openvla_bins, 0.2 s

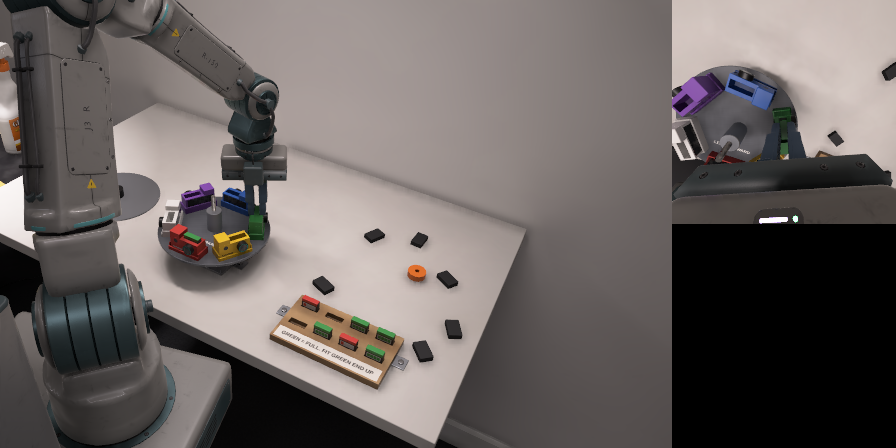R -145 -31 1091, -4 79 61, 100 0 6, 9. Camera 759, 8 -79 -61

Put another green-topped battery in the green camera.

127 134 132 128 128 128 0
